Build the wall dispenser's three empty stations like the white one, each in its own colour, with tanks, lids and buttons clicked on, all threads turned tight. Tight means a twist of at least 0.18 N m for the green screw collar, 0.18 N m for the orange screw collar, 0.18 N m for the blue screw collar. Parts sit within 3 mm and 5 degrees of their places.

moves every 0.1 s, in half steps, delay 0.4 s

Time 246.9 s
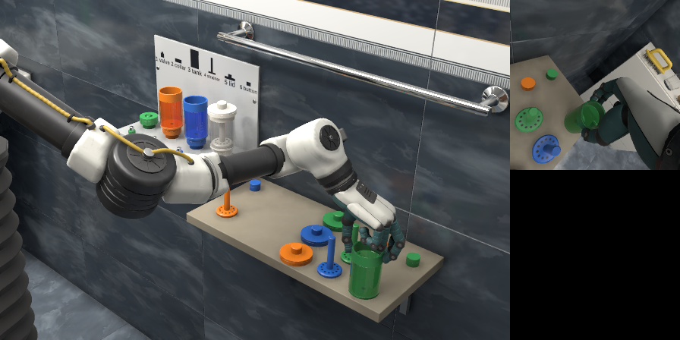C527 R557667502500600500595500468049t515514624i524577626m506579626r490540566l479539559e463613467

Rt507557471r500500497
R497498500t506554475i496471491m499471489r500500497l500500498
R497484500t505548480i496475493m499475491l500500498
R497458500t504542486i497478495m500478494r500501497l500500498
R497428502500498500500t504539488i497480496m500479494l500501498
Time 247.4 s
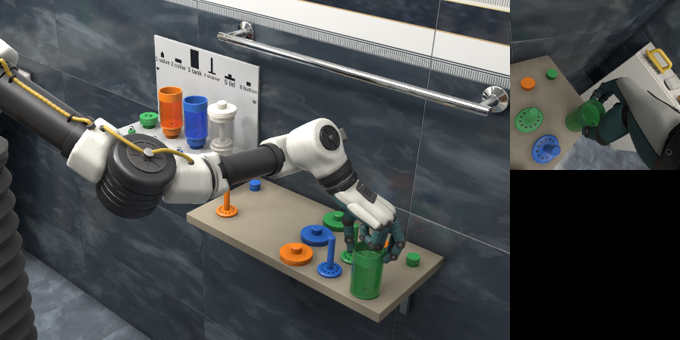C527 R557667502500600500595500468047t515516625i525577625m506579625r490540561l479540555e463613467

R495408509500496500500t504537488m500480494
R491406527500492500500t503536489i497481496m499481494r500501499
R485420552500486500500t503538488i498480495m500480494l500501499
R476442574501480502500t505548481i498474493m500475491r499501499
R465458585500474500500t506554475i497470491m500471489r499501499
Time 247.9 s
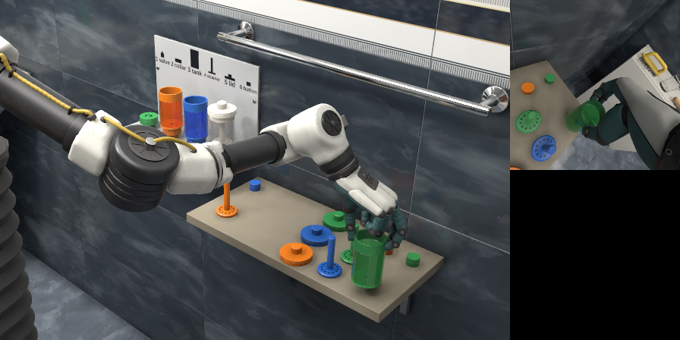C527 R557658502500600500595500469047t515516625i524578626m506579625r490541557l479540552e464608464

R449470585500470500500t506556474i497469491m499470489r499502499
R433476577500466500500t506555474
R422480570500464500500t506554475i497470491m498471489
R416482565500462500500t506552477i496472492m499473490
R413484564501462502500t505548481i496475493m499475491
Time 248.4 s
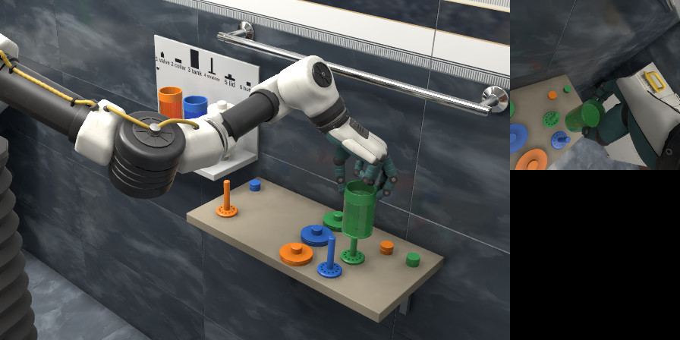C527 R552643518500600500599500484047t515516624i524577625m507579625r490542556l478541551e467604466

R413484564501462502500t505545483i497476494m500476492
R414484566501462502500t504543485i497477495m499477493
R414484566501462502500t504542486i497478495m499478493
R414486566501462502500
R417490563500462500500t504541486i498478495
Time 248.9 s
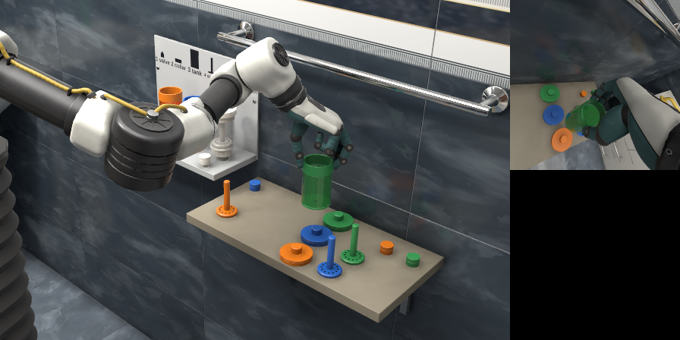C527 R533639535500600500599500515047t515516624i524577625m507579625r489543556l478541551e467598460

R420496564500462500500t504542485
R423502561500462500500t504546483i498475494m500476492
R430506554500464500500t505549480i497473493m500474491
R446506541500472500500t505550480
R462504526500482500500
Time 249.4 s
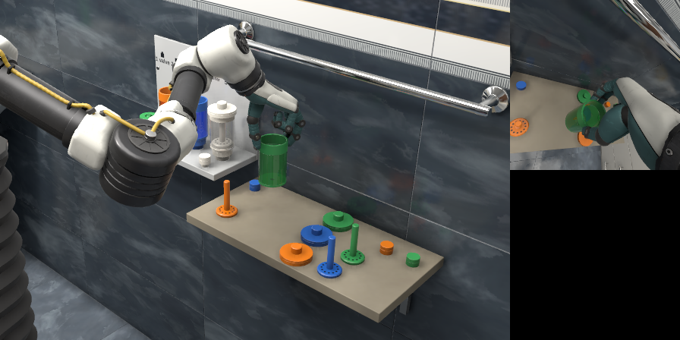C527 R512637550500600500589500546047t515516624i524578625m506579625r489543556l478541551e465605463

Rt505549480
R492498503501498502500i497474493
Rt505548481m499475491
hold
R498496501
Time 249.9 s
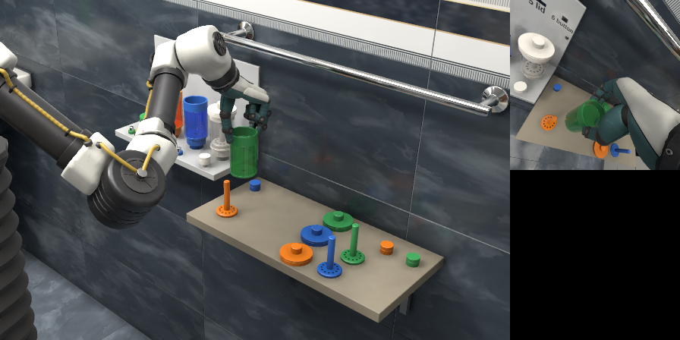C527 R499638561500600500575500566047t515516624i524577625m507579625r489543556l478541551e458623474

R498496501
R500496503
hold
hold
hold
B500501500
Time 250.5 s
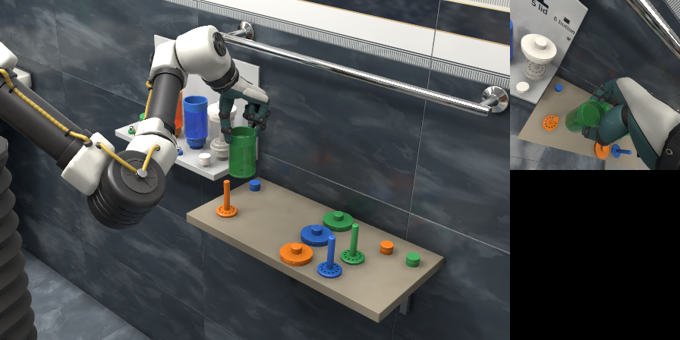C527 R499638561499600501575500566047t515516624i524577625m507579625r489543556l478541551e457623474

B502509500
B506524500
R492494506 B509536500
B510540500
B508535501
B505520500
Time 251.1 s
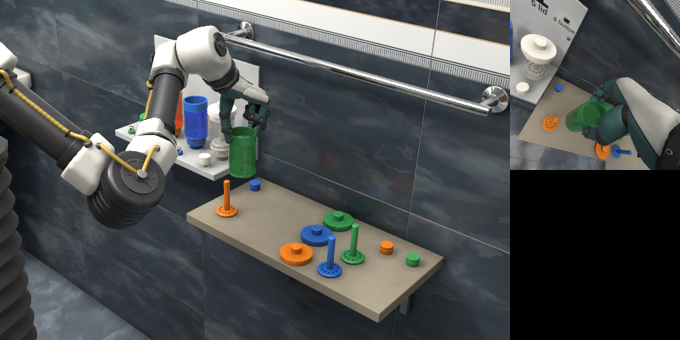C527 R499639561499600501575500566047t515516624i524577625m507579625r489543556l478541551e456624476

hold
hold
hold
hold
hold
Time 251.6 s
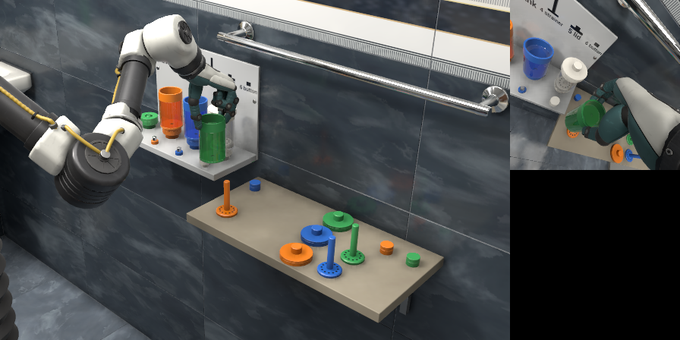C527 R482638575500600500575500566047t515516624i524577625m507579625r489543556l478541551e443624487

hold
hold
hold
hold
hold
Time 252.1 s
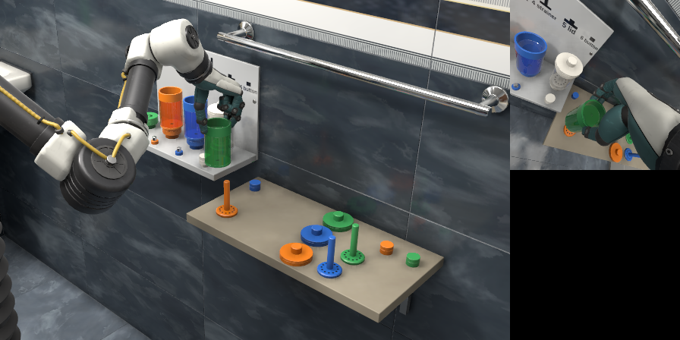C527 R486639572499600501575500566047t515516624i524577625m507579625r489543556l478541551e443624487

R492496503500498500500
R473492521500490500500
R452490539500480500500
R428488560500470500500
R414488571499464498500
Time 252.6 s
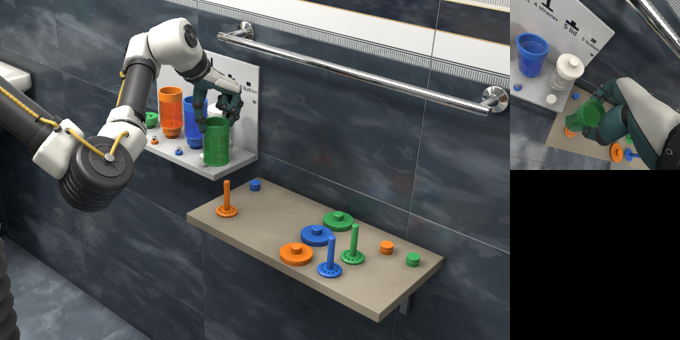C527 R485639573499600501575500566047t515516624i524577625m507579625r489543556l478541551e443623487

R407488579499460498500
R406488582500458500500
R409490582500458500500
R411492584500460500500
R413494584498462501500
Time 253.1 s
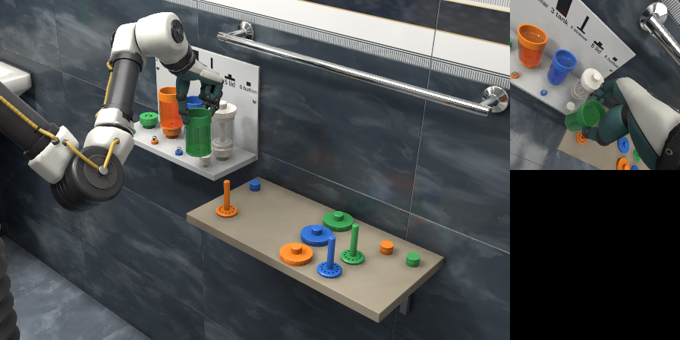C527 R473637583499600500562500579047t515516624i524577625m507579625r489543556l478541551e434635503

R415494586500462500500
R419494588500460500500
R424496588500460500500
R445500593500462500500
R468508600502466499500
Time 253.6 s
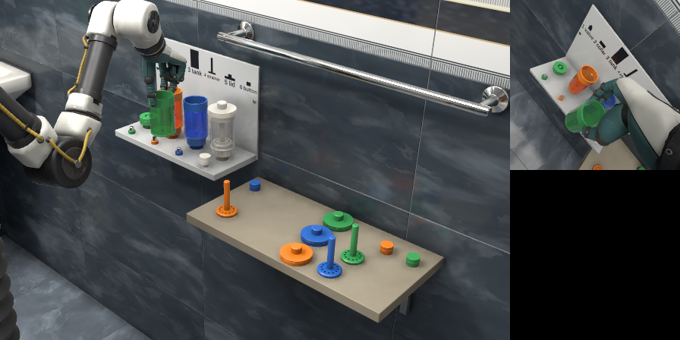C527 R451636604499600499531501595047t515516624i524577625m507579625r489543556l478541551e412641534

R493514606502468499500
R506520604502470499500
R511522583502476499500
R508520557503484500500
R505512526
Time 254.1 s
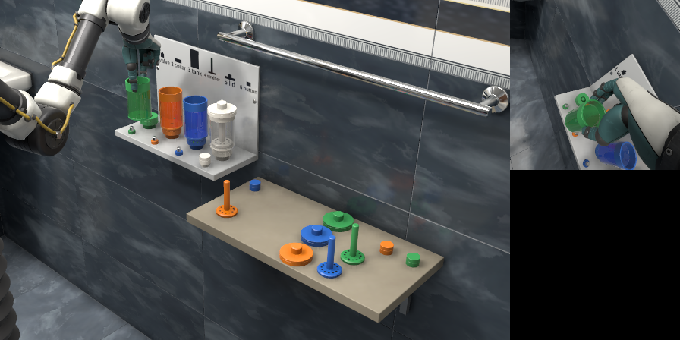C527 R436636625499600499501501600047t515516624i524577625m507579625r489543556l478541551e399633554

R503502508502498499500
hold
hold
hold
R498504497
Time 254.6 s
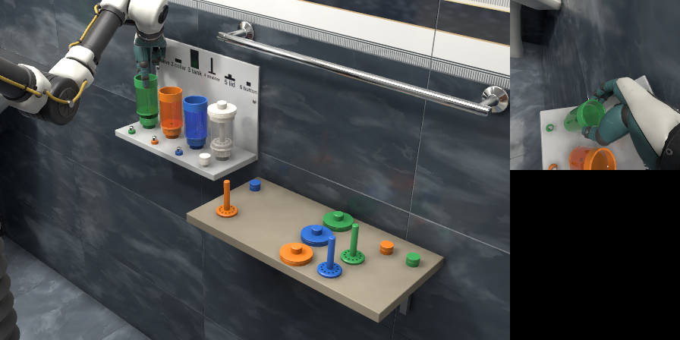C527 R437642646500600499480501598047t515516624i524577625m507579625r489543556l478541551e403622563

R498512497
R498520497
R499522498
R497526500
R497534500498500501500
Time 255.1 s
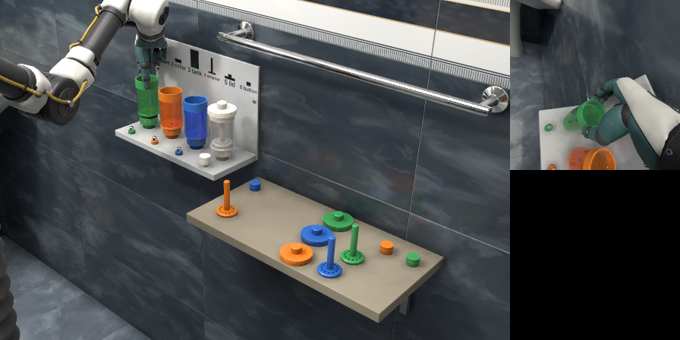C527 R438643646500600499480501598047t515516624i524577625m507579625r489543556l478541551e403622562

R499536498
Rt505550480m499475492
Rt505552479i497474493
Rt506553477m499474491
hold
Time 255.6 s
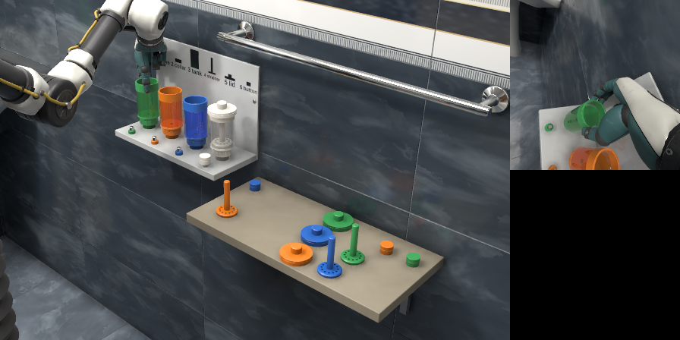C527 R438645645501600500480500598047t515515624i524577625m506578625r489543556l478541551e403623562

R497522500
R497500500
R498488501
hold
Rt505552478
Rt505551480m499476492
R497490500t504549481i497476494
Rt503538489i498482496m500482495
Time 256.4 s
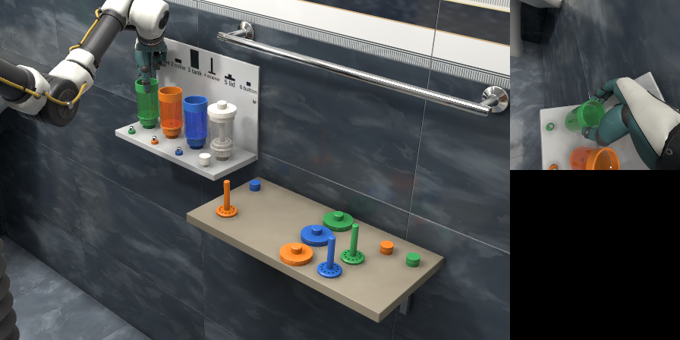C527 R438644645500600499480501598047t515515624i524577625m506578625r489543556l478541551e403623562

R497494500t501514498i500494499m500494499
R497496500t500499500i500501500m500501500
Rt500497500i500503500m500503500
Rt500496500i500505500m500505500
R499498498t500487499i500514500m500514500r500498504l500499504
Rt500490499i500511500m500510500r500499503l500499503
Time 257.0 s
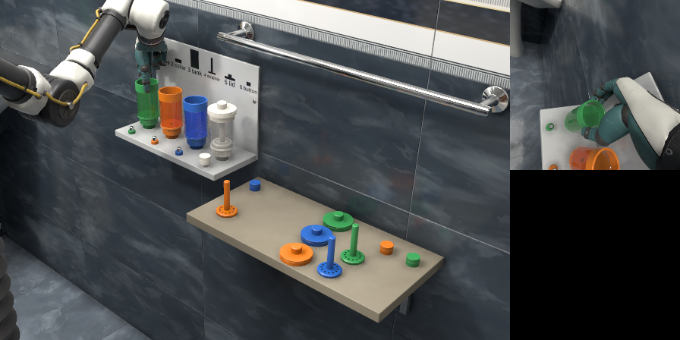C527 R438644645500600499480501598049t515514624i524577625m506579625r489543556l478541551e403623562

Rt500495500i499504500m500503500r500498507l501498506
R497494500t500502500r500499504l501499503
R496472498r500500504
R500448493500502500500t500507500i500495500m500495500r500499504l500500504
R507440477500508500500t500513500i500488500m500488500
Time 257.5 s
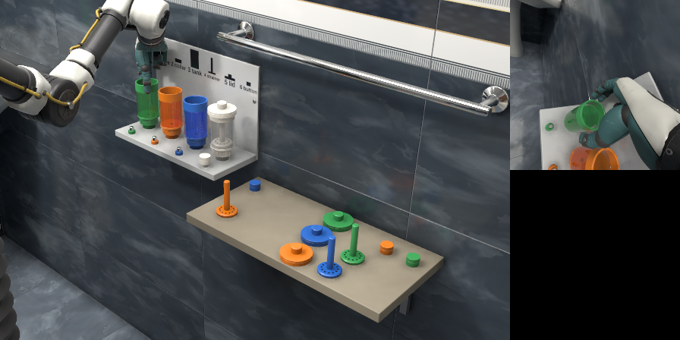C527 R438644645500600499480501598071t515503624i524589625m506590626r490542559l478541553e403623562

R517448454500514500500t500513500i500488500m500488500
R531470428500520500500t500512500i500488500m500488500
R539492410500526500500t500510500i500488500m500488500
R545506400500530500500t500509500i500495500m500495500
R545510398500532500500t500503500i500495500m500494500
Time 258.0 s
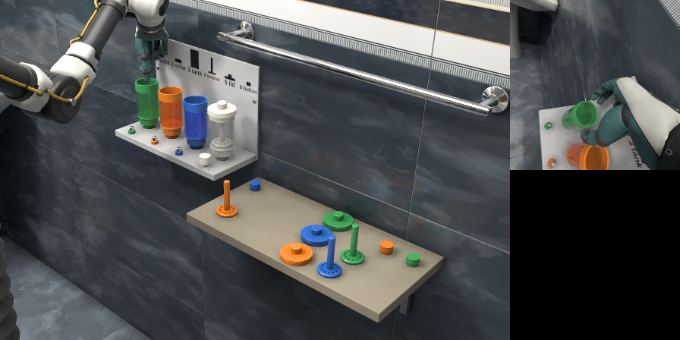C527 R438637644500600499482501598059t515509624i523583625m506584626r490540565l478539559e404622563

R545510398500532500500t500502500
R543512399498532501500t500503499i500497499m500497499l501500499
R545512398498532501500t502521494i499489497m500490496r500500498l501500498
R548514398500532500500t500505499i500497499m500497499r501500500l501500500
R553520404499532498500t501517495i499491498m500491497r500500498l500500498
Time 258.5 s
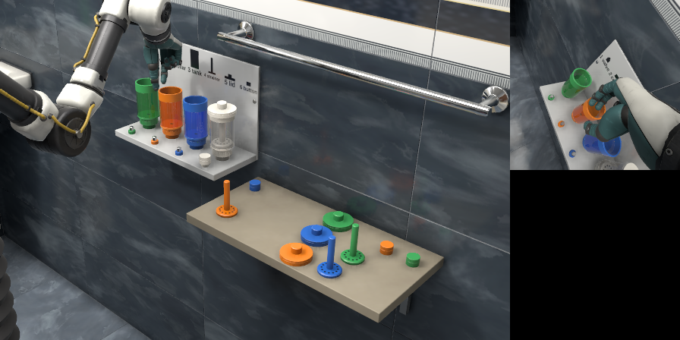C527 R450635620500600500508500600029t515525624i523568626m506568626r490540566l478539560e411633548

R554528413500532500500t499490503i501506502m500506502r500500501l500500501
R562538423500534500500
R567546426500536500500
R569550429500536500500
R570550431500534500500
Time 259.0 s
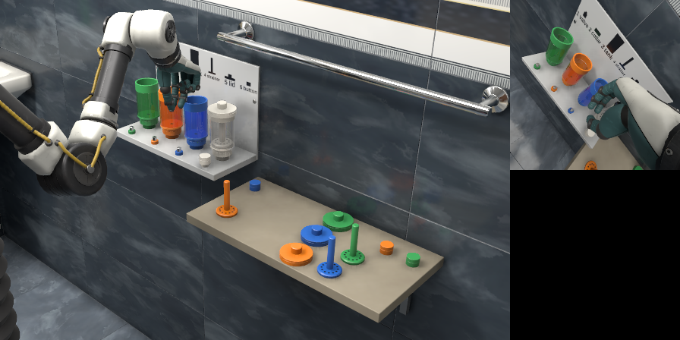C527 R462640595500600500535500594006t516539621i523560623m506560623r490540565l479539558e424640520

R570552431499534498500
R568550435499534498500
R556542445500530500500
R543532457500522500500
R523518477499512498500
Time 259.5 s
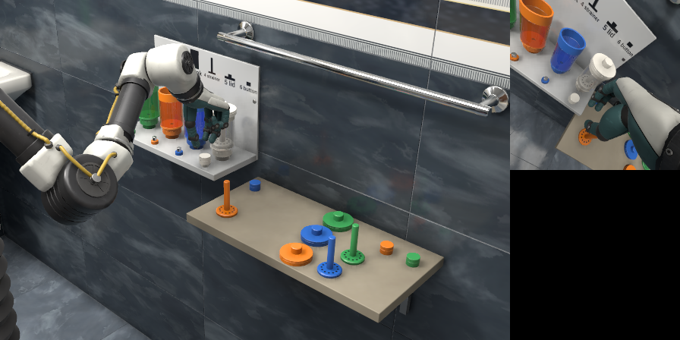C527 R480652577499600500561500579024t515527624i524566626m506567625r490540566l479539560e435633490

hold
hold
hold
R497496500
R497500500
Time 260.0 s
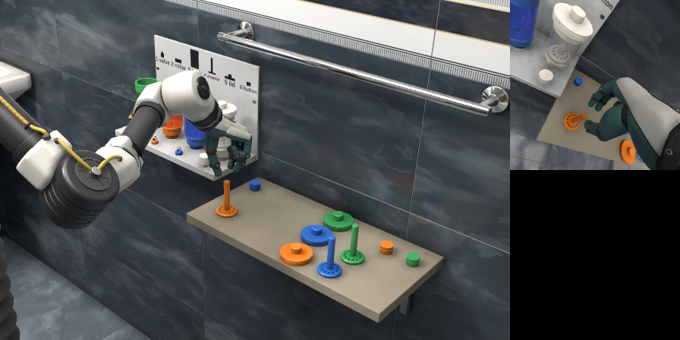C527 R491661566500600500575500566024t515527624i524566626m506567625r490540566l479539560e439626478

R498516501
R498532501
R498536501
R498528501
R498514501
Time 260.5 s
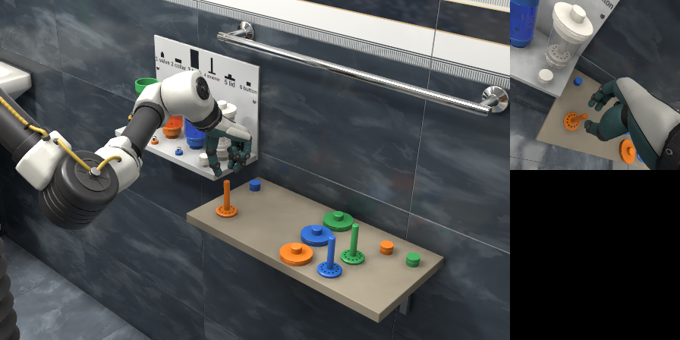C527 R491661566500600500575500566024t515527624i524566626m506567625r490540566l479539560e438626478

hold
hold
Rt500504500i500494500m500496500
hold
Rt500504500i500494500m500495500
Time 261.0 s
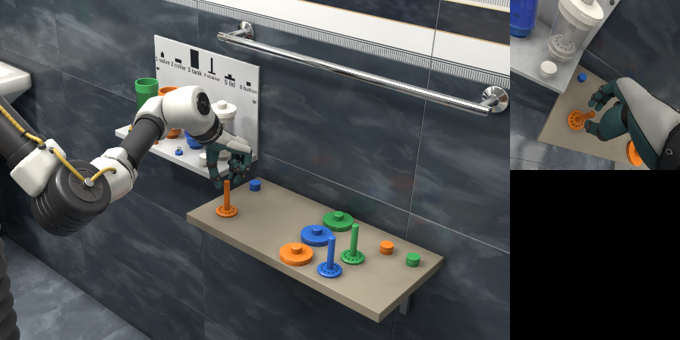C527 R491668567500600500575500566024t515527624i524566626m506567625r490540566l479539560e434631480

Rt500504500i500494500m500495500
Ri500495500m500496500
Rt500503500m500495500
Rt500504500m500496500
hold
Rt500501500i500498500m500500499
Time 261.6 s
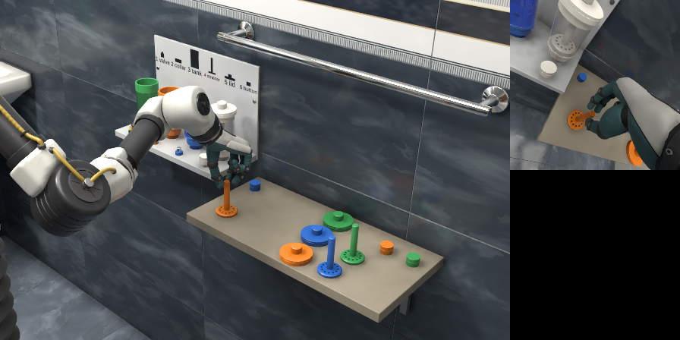C527 R491668567500600500575500566014t515532624i524560626m506562625r490540566l479539560e434631480

Rt500504499i499496499m500498499r500500499l500500499
Rt500509497i499494498m500496498r500500497l500500497
Rl501500497
Rt501508498m500496499r500500497
Rt501507498r500500497l501501498
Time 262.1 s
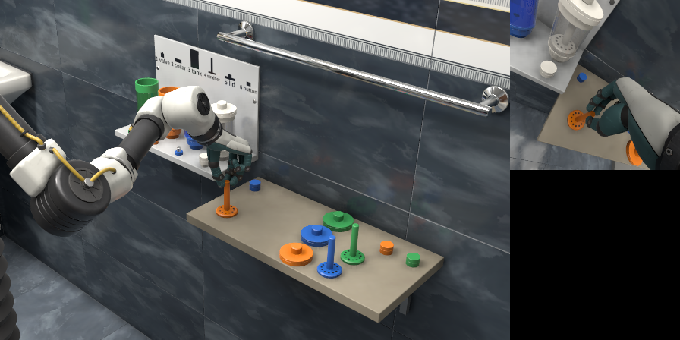C527 R491668567500600500575500566007t515535625i524556626m506557625r490540566l479539560e434631480

Rl501500498
Rr500500497l500500498
Rr500500497l500500498
hold
R497488502r500501498l500501498
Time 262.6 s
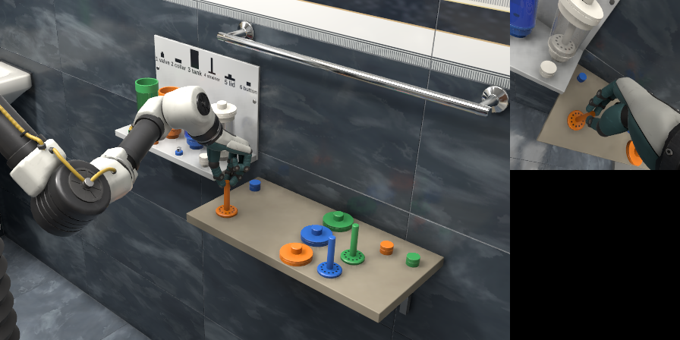C527 R491668567500600500575500566005t515536624i524555625m506556625r490540562l479540556e434631480

R494470505
R489450511502500499500
R480436520r500501499l500501499
R478436524500498500500
R478444524
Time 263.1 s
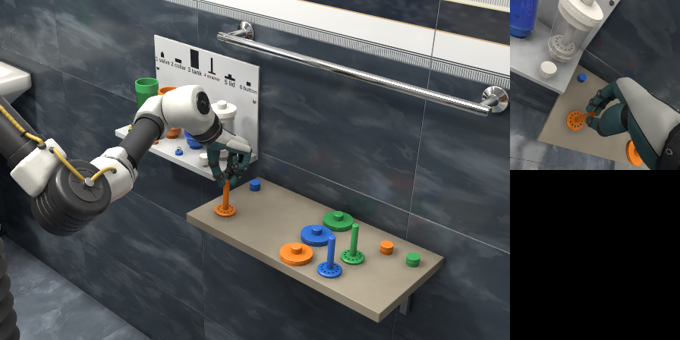C527 R491667567500600500575500566005t515536624i524555625m506556625r490540558l478540553e434631480

R485464517r499501499
R492482509500498500500
hold
hold
hold
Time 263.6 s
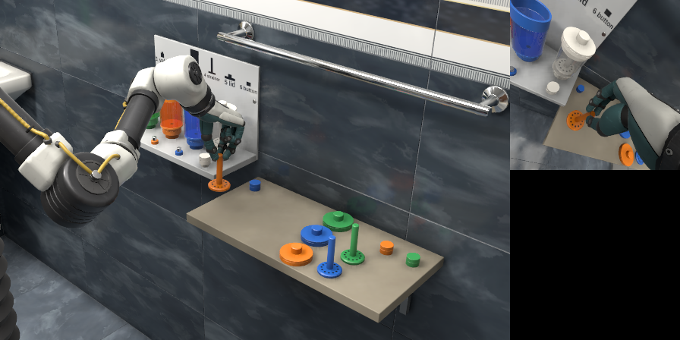C527 R487655571500600500574500567005t515536624i524555625m506556625r490541557l478542552e437629483

hold
R490474513
R478452527
R462430549
R450424563500498500500
R444420571
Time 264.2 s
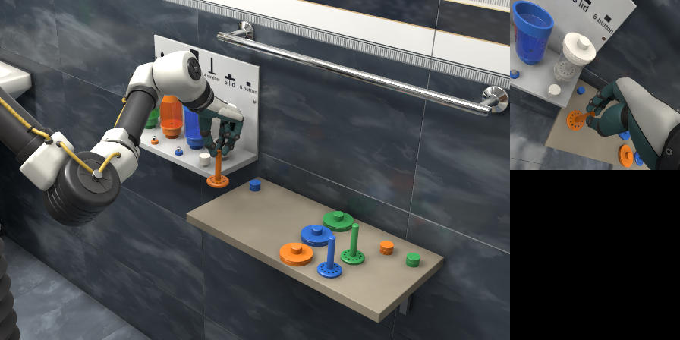C527 R487653572500600500574500568005t515536624i524555625m506556625r490542557l478542552e437629485

R440420573
R442420575500498500500
R442422575500496500500t502509498i499495499m500496498r500501499l500500499
R444426578499494498500
R449434585499492498500
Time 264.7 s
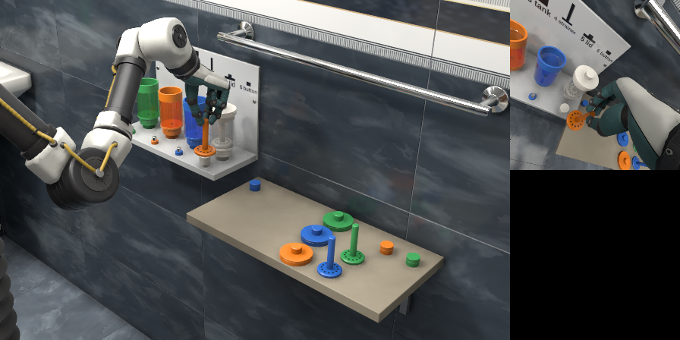C527 R478638584500600501573499568005t515536624i524555625m506556625r490542557l478542552e431636508

R456450594499488498500t501507497i498496498
R461470600499486496500t500505498m500498499r500500501l501500501
R459492604t500503499i499497499r500499502l501499502
R460508602500496497500t500505498r500499503l501499503
R465518580500498497500t501509497i499495498m500496498r500500501l501500501
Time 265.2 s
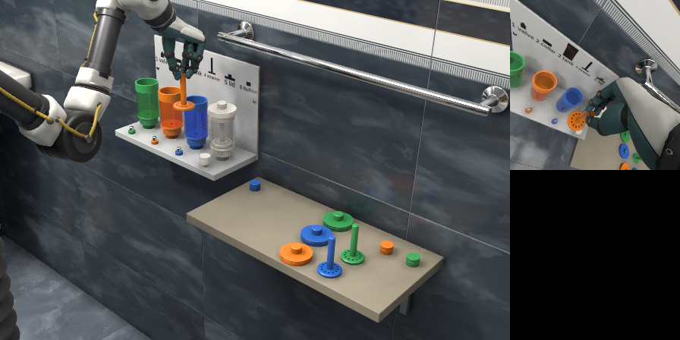C527 R464620604500600500570499571004t516536625i525555626m506556625r490543556l478542551e415632546

R476520554502500496500t501511497i499494498r500501499l500501499
R487514525t501509497i499495498
Rt500507498i499496499m499497499
R497498500
hold
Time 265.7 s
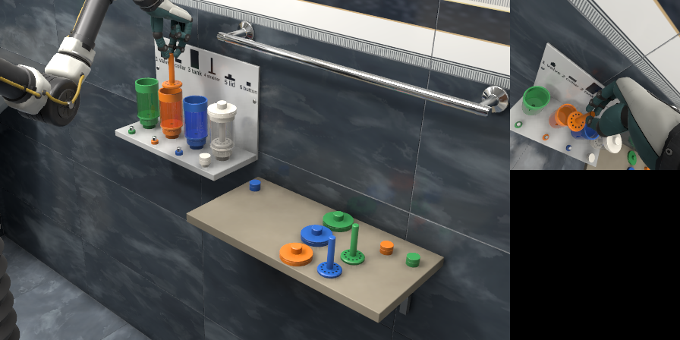C527 R455619628502600499565499576005t516535624i524555626m506556625r490542558l478541553e402622563

hold
hold
hold
R498496497
hold
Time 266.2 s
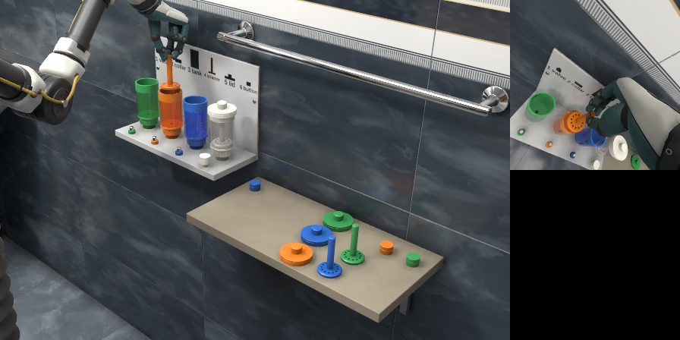C527 R454621631504600500566498575004t516536624i524555626m506556625r490543557l478542552e400622564

hold
R496496498
hold
hold
R499498498506500501500
R498498497511500501500
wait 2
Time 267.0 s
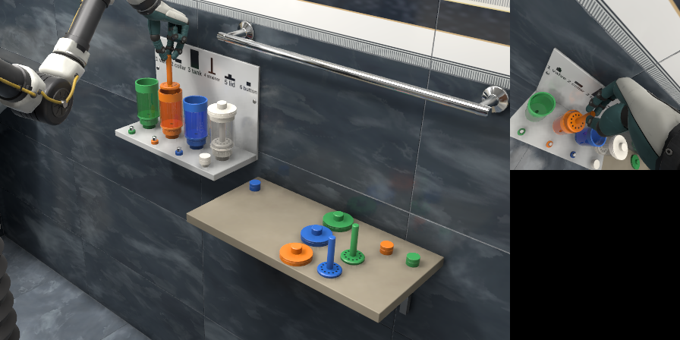C527 R454621631504600500566498575004t516536624i524554626m506556625r490543557l478542552e399623563

hold
hold
R498502501503500500500
R498510501
R499516498
R497514500
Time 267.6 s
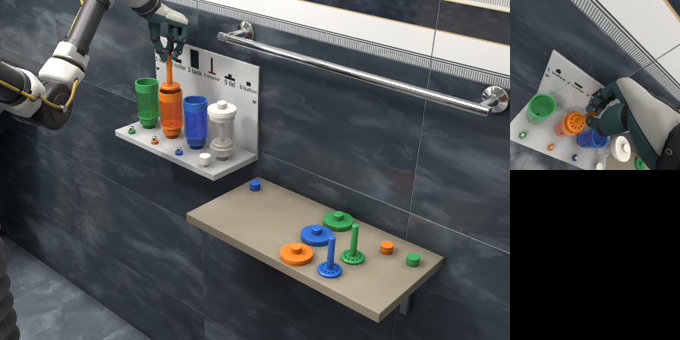C527 R454621631503600505566494575004t516536624i524554626m506556625r490543557l478542552e400625562

R497508500
hold
hold
hold
R496520498
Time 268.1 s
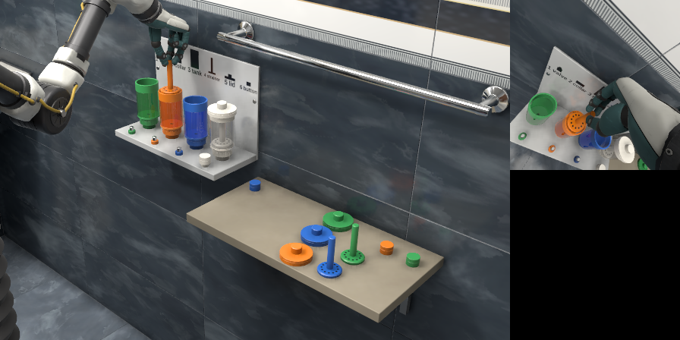C527 R454625631502600506566494575004t516536624i524554626m506556625r490543557l478542552e399626560

R496546498
R496566498499500498500
R497566500
R497556500499500498500
R496540498
R496520498t499507498i498495498
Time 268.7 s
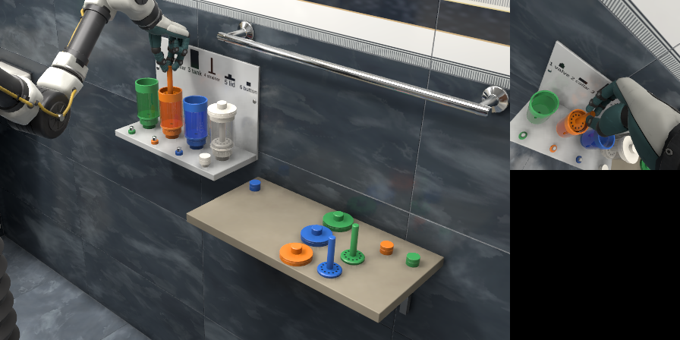C527 R454630631502600506566494575004t516536624i524554626m506556625r490543557l478542552e398629558

hold
hold
hold
R499496498t500504499i500498499m500498499
Rt501500500i501500500m500499500
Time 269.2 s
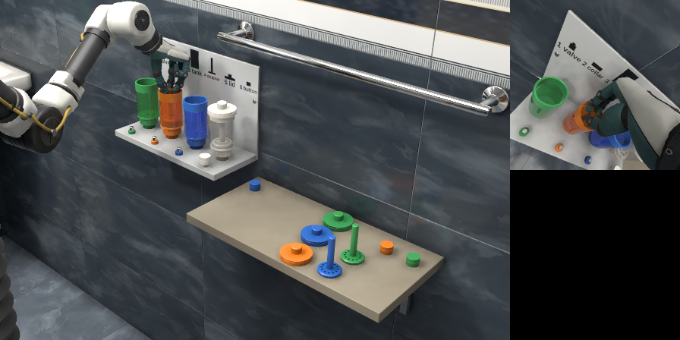C527 R454642631503600505566494575004t516536624i524554626m506556625r490543557l478542552e396634554

Rt500498500i500502500m500502500
Rt500497500i500503500m500504500
hold
hold
R497496500t500501500
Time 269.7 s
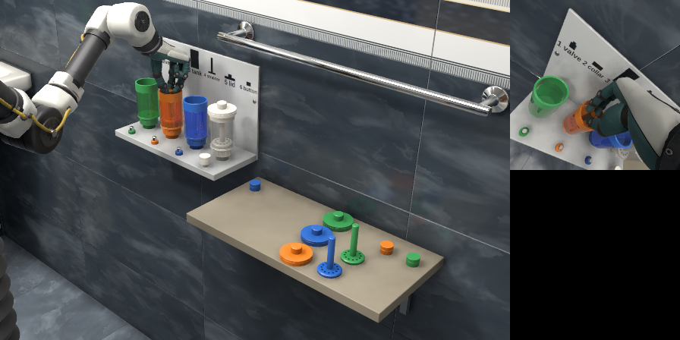C527 R454643631503600505566494575005t515535624i524555626m506556625r490543557l478542552e396634554

hold
Ri499501500
hold
R499486496t500494500i500509500m500509501r500500502l500499501
R501466489500504500500m500511501r500500504l501498505
R514456469500512500500m501507500r500498506l500499503
R528466438500522500500m501501500r500499503l501498504
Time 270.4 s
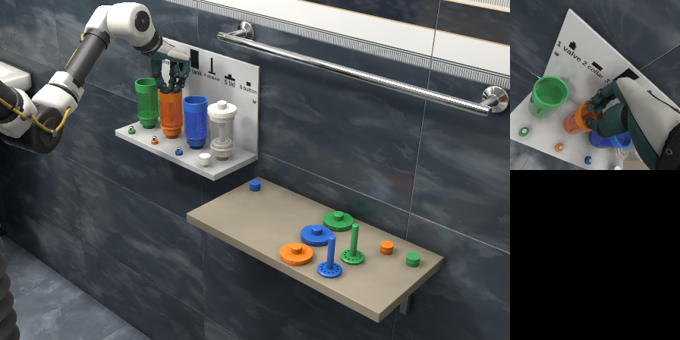C527 R454642631503600505566494575010t515533624i524558626m506559625r490543557l478542552e396634554

R541482413498530501500t500499500r500497504l501498503
R548496398498536501500r500499503l501499503
R550502394497538500500r500499503
R551504393497540500500r500500502l500500501
R553504391498540501500l500500501
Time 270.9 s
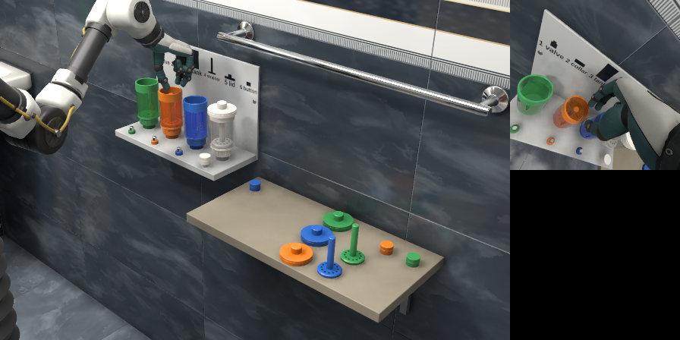C527 R458636623504600505573494568024t515528624i524566626m506568625r490541562l478539556e398634553

R553504391498540501500
R550504391498538501500
R550502391498538501500
R555506395498536501500
R560510401498534501500
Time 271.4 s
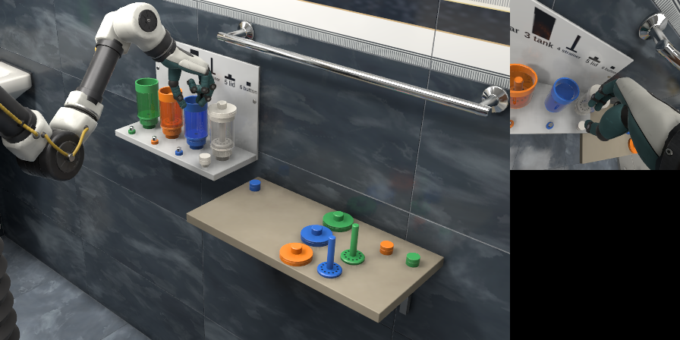C527 R470637599504600503590495543024t515527624i524567626m507567626r490540566l479538559e409640538

R568516408498528501500
R574524416500520500500
R580530421500516500500
R581532425500514500500
R582532427498514501500
